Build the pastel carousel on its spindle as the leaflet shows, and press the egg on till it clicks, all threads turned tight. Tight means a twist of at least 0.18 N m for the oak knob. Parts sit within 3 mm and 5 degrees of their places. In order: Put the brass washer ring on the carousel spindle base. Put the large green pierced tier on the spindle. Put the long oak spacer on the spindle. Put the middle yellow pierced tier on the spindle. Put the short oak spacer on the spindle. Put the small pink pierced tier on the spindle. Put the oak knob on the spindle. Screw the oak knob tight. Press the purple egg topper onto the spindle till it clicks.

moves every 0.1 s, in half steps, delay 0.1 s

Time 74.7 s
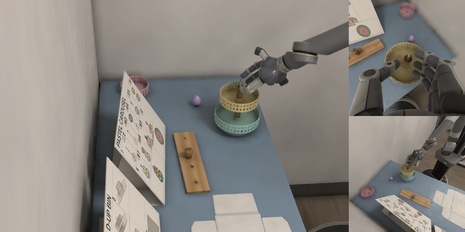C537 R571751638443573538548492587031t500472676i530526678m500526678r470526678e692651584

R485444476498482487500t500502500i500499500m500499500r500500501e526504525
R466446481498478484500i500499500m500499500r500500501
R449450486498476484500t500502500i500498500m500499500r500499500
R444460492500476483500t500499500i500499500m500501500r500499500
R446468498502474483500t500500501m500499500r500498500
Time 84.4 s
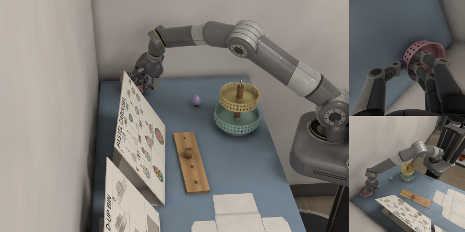C537 R471790693475594523431466564000t500486674i530519677m500507677r470516678e560693617

R501478502
hold
hold
R500482500
R500458500
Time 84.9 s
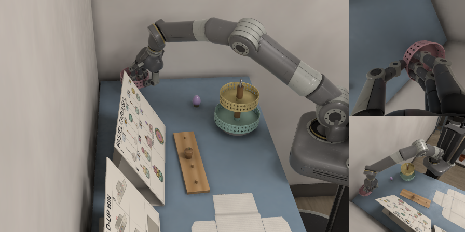C537 R471787693475594523431466564000t500486674i530519677m500507677r470516678e561692617

R500434500
R500422500
R500412500
R500406500
R501404502
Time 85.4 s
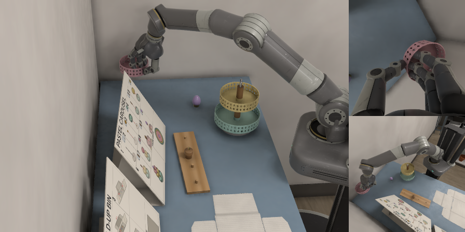C537 R471766693475594523431466564000t500486674i530519677m500507677r470516678e565687616

R501404502
R500406500
R499408498
R500412500
R500420500
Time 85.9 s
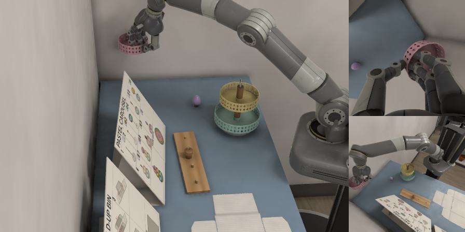C537 R471740693475594523431466564000t500486674i530519677m500507677r470516678e568685620

R500436500
R498456501
R498478501
hold
hold
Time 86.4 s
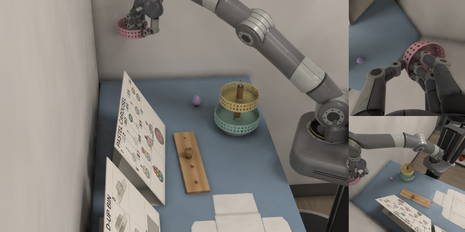C537 R471727693475594523431466564000t500486674i530519677m500507677r470516678e567687623

hold
B493500500
B480500500
B467500500
B456500500
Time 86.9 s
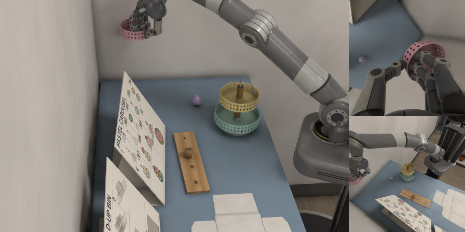C537 R478728690475594523431466564000t500486674i530519677m500507677r470516678e574688621

R502496499501500502500 B448500500
R502498499 B443500500
B440500500
B441500500
B447500500
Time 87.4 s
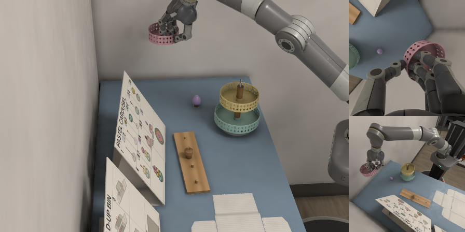C537 R508727680475594523431466564000t500486674i530519677m500507677r470516678e604687609

B455500500
B465500500
B477500499
hold
hold
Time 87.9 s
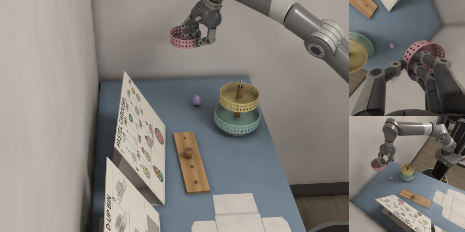C537 R524727674474594523431465564000t500486674i530519677m500507677r470516678e620687604

hold
hold
hold
R508488494500498500500
R519476485500496500500m500490496r500484494
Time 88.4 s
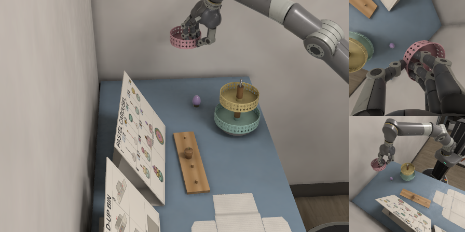C537 R523727674475594523431466564000t500486674i530519677m500507677r470516678e620686603

R542468473500494500500
R559472462500492500500
R572482453500488500500
R583490447500484500500
R588496443500480500500
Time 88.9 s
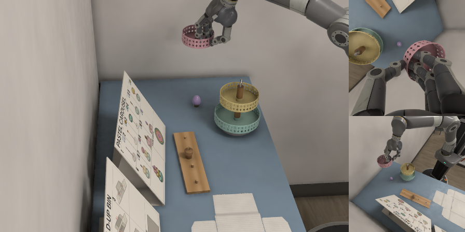C537 R540721663472594520425465556000t500486675i530519677m500507677r470516678e638667590

R588502443500478497500
R584508446500478497500
R584514446499480498500
R586520447499480498500
R583526447500482497500
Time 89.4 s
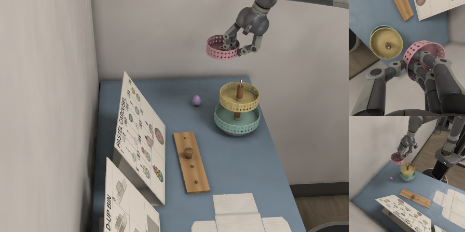C537 R564724648468594515415465539000t500486675i530519677m500507677r470516678e669653583

R574536451500486497500
R562546460498488497500
R541550474498492497500
R519550488499496498500
R506544495
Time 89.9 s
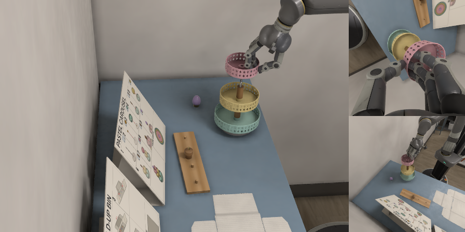C537 R578737638468594511411466531000t500486675i530519677m500507677r470516678e684651583

R502534499
R501518502
hold
hold
R500498500
hold
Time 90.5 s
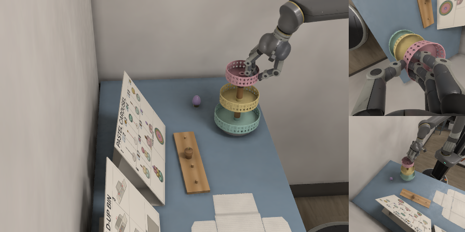C537 R578742638468594511411466531000t500486675i530519677m500507677r470516678e683651583

R500502500
R501508502
R500512503
R501514502
R502516499
R500518500
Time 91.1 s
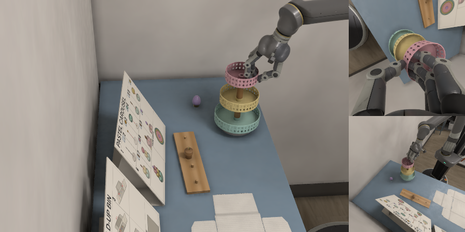C537 R578745639468594511411467531000t500486675i530519677m500507677r470516678e682651583

R498518501
R500518500
R503510500
hold
R500500500
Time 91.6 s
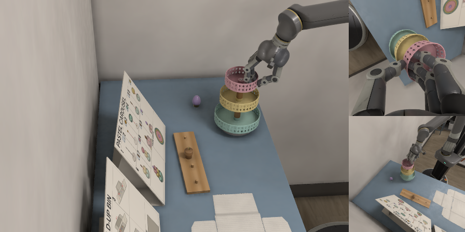C537 R578749639468594511411466531000t500486675i530519678m500507677r470516678e680651583

hold
hold
R500500500499500498500
R498500501498500497500
R497504502499500496500
R498506501
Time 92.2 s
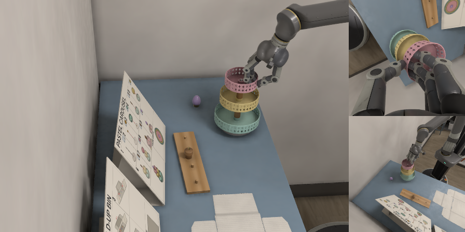C537 R578750639471595510410469531000t500486675i530519677m500507677r470516678e678651583

R500510500
R500514500t500521490m500491496r500484493
hold
hold
R500500500
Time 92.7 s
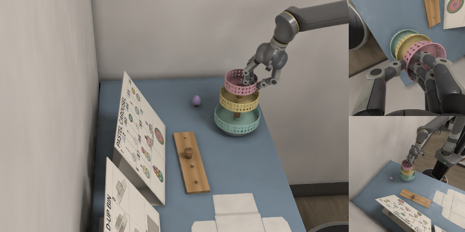C537 R578752639471595510410469531000t500486675i530518677m500507677r470515677e677652583

hold
Rt500518492i500490497m500493497r500487495
Rt500507497i500496499m500497499r500495498
Rt500499500i500501500m500501500r500501500
Rt500498500i500502500m500502500r500502500
Rt500497500i500503500m500503500r500503500
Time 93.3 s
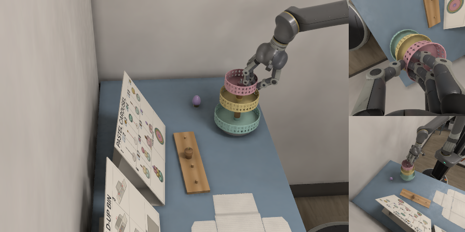C537 R578752639471595510410469531001t500484675i530520678m500508677r470517678e677652583

R500502500t500496500i500504500m500504500r500504500
Rt500493500i500507500m500512500r500506500
R500500500499500498500t500493500m500512501
Ri500502500r500502500
Ri500498500
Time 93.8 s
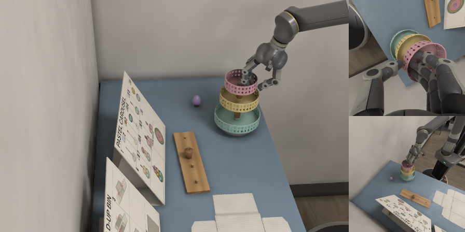C537 R578752639471595510410470531020t500477675i530527678m500520678r470523678e676652583

Ri500496500
R500490500m500501500
R500478500
R500468500
R500462500
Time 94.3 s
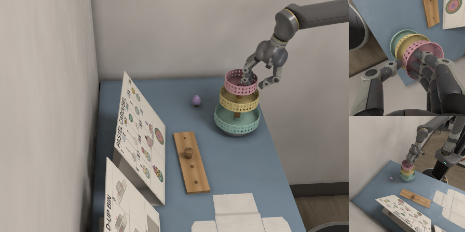C537 R578748639471595510410469531023t500475675i530523678m500522678r470523678e678651583

R500466500
R500474500
R500488500
hold
hold
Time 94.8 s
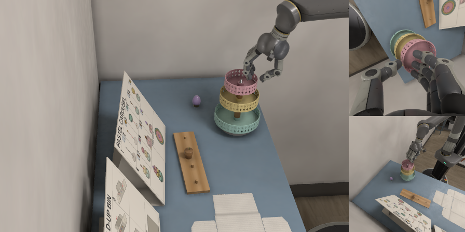C537 R578742639471595510410470531023t500475675i530523678m500522678r470523678e680651583

Rt500497502i500502501m500503501r500504502
R500498500t500483506i500517505m500518505r500519504
Rt500458507i500538506m500539506r500554504
Rt500443502i500558501m500558501r500579490
Rt500448496i500547496m500547496r500579476
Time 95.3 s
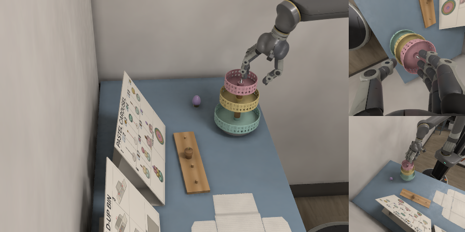C537 R578742639471595510410470531092t500443683i530558685m500558685r470571683e680651583

Rt500467494i500533494m500533494r500551476
Rt500481494i500515495m500515495
Rt500490496r500511492
Rm500502499
R495496496t500506499i500493500m500493500
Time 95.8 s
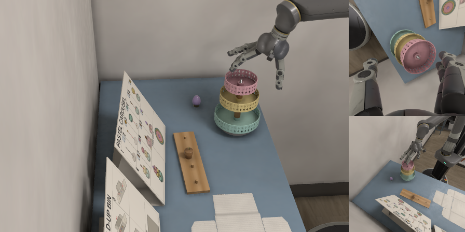C537 R578742639471595510410470531152t500408676i530590678m500590678r470624657e680651583

R485488487t500512500i500488500m500488500
R465486471500502497500i500488500m500489500
R443492455499504496500t500509499i500489499m500490499
R425500444498506494500t500507499i500489499m500489499
R418508439497508492500t500507500i500488500m500489500
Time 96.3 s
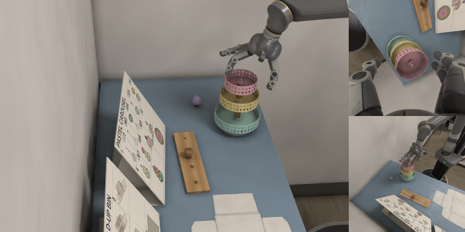C537 R566740630475596510410473534128t500422676i530572678m500573678r470625657e671653581

R414514437496508491500t500507500i500487500m500488500e413522478
R413520438496508491500t500507499i500487500m500487500e407530473
R413526438496510491500t500508499i500488500m500488500
R417530440494512489500t500508499i500488500m500488500
R418536442494512489500t500509500i500487500m500488500
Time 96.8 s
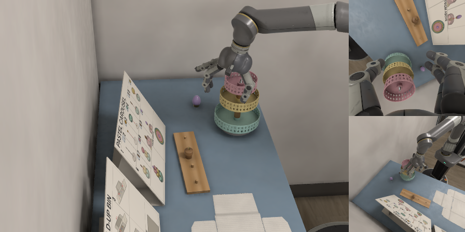C537 R543746612486599508412484544099t500432676i530554678m500555678r470625657e645662575

R419544444493512490500t500510500i500488500m500488500
R422552447494510492500t500511500i500488500m500488500
R428562452494510492500t500511500i500488500m500488500
R435572454494510492500t500511500i500488500m500488500
R444582462494508495500t500512500i500495500m500495500
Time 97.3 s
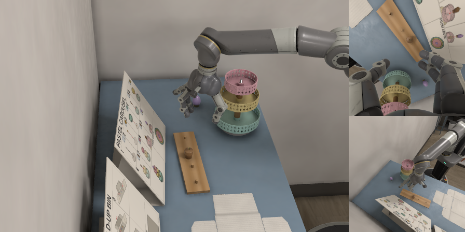C537 R522762597497600503416496554068t500446676i530536678m500538678r470625657e620681572

R458586474495506496500t500512500i500496500m500495500
R475584484496504498500t500512500i500498500m500496500
R487574493497504500500t500512500
R496554498t500502500i500498500m500498500
R500532503t500509498i500492498m500492498r500497502
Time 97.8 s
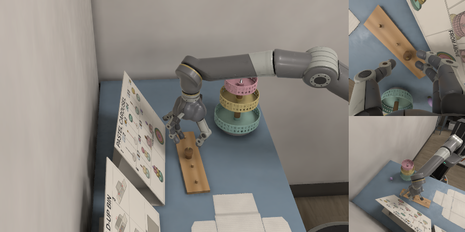C537 R515783593501600500418501558047t500461676i530532678m500532678r470625657e610694572

R501512502t500505500i500500501m500499500r500499500
Rt500508499i500496499m500495499r500498502
Rt500501501i500504501m500504501r500502498
R500500500t500500501
R500506500
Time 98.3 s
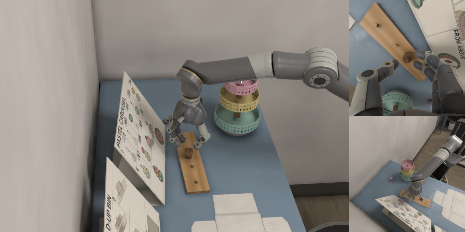C537 R515784593500600500418500558040t500466676i530530678m500530678r470622659e610694572

R500520500r500505496
R503532500r500505496
R503538500500498500500
R500536500
R500532500
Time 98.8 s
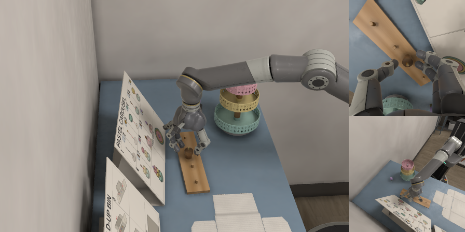C537 R516793593500600500418500557042t500466676i530531678m500531678r470624657e608696572

R501522502
R501510502
hold
hold
Rt500508500i500493500m500493500
Rt500503499i500498500m500498500
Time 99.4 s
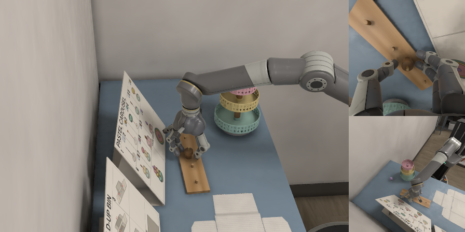C537 R516796593500600500418500557040t500467676i530531678m500531678r470625657e608697572

Rt500511497i500492498m500492498r500497502
Rt500506500i500495500m500495500r500499500
Rt500504500r500501499
Rt500497501i500497501m500502501
Rt500504499i500498499m500497499r500501500
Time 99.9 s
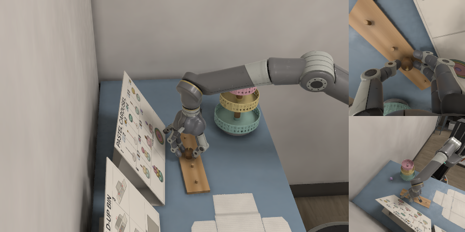C537 R516796593500600500418500557029t500473676i530523678m500526678r470625657e608697572

Rt500514495i500491496m500489496r500494505
Rt500524491i500484494m500481494r500493506
Rt500523491i500484495m500479493r500493506
R500494500t500520492i500490497m500478492r500492506
R500482500t500516494i500497499m500478493r500492506
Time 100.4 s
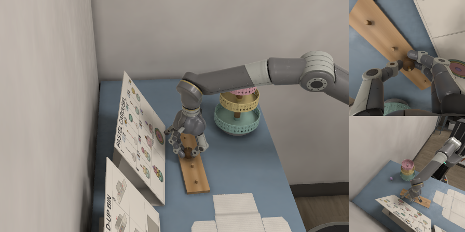C537 R516795593500600500418500557024t500480674i530507672m500528679r470617663e608697572

R500468500t500511496i500503501m500480494r500492506
R500458500t500508498i500505503m500482495r500492505
R500456500t500506498i500506503m500484495r500492505
R500460500t500505499i500505503m500485496r500492505
R500470500t500504499i500505502m500487497r500492504
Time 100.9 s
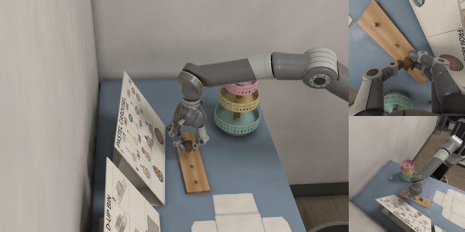C537 R516785593500600500418500557026t500479675i530512675m500528679r470605672e610693572

Rt500503499i500504501m500488497r500494503
Rt500503499i500504501m500489497
Rt500502499m500490497r500496502
Ri500503501m500490497r500496502
R503490500500498500500t500504499i500501500m500489497
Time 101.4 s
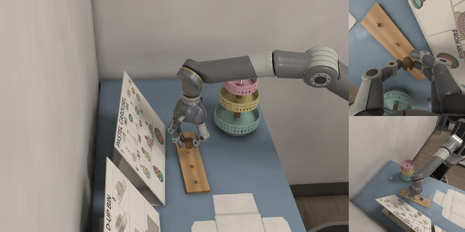C537 R516783593500600500418500557027t500476675i530517677m500526679r470597675e610693573

R503472500500494500500t500507498i500499499m500489496r500498501
R507448500500488500500t500508497i500498499m500488496
R514424499500480500500r500499500
R526410501500474500500t500509497i500498499
R537406502501468502500t500509497m500487496
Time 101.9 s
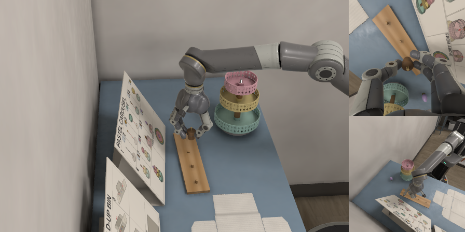C537 R519767593499600500410499544026t500476675i530516676m500526678r470595676e616686574

R545410503500464500500e549446498
R551416504502462499500t500510497i500499500e550450500
R550428507502462499500i500499500m500486496e552454506
R550438512500462500500
R549444515500464500500t500509497
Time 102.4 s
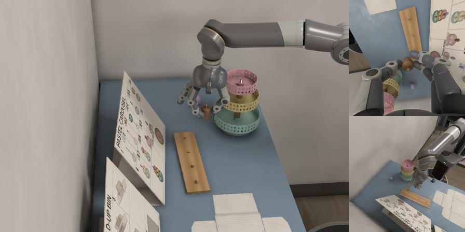C537 R532745595497600500400497509025t500477675i530514675m500526679r470595676e631671575

R549450515502464499500
R549454518500462497500t500508498i500501501m500487496
R547458522499462498500t500507498
R546460528500462500500
R547460532500462500500t500507498m500489497
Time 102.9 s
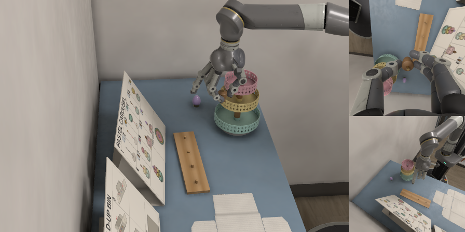C537 R545733600496600499404496473026t500477675i530515676m500526679r470595676e644662578

R545462536500464500500t500506498i500501500
R544466542499464498500m500490497
R545470549499464498500t500505498
R542472556500462500500m500489497
R541474567500462500500
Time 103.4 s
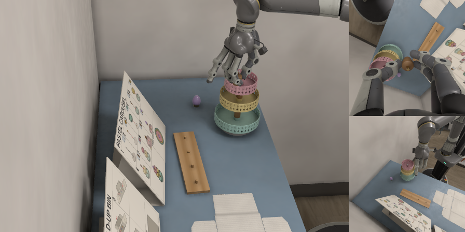C537 R558723613496600498420495440026t500476675i530516676m500526679r470595676e654658583

R538480579499464498500t500507498m500488496
R532490591499464498500i500499500
R524502600500466500500t500508498m500488496
R516516596500470500500
R505536579500474500500
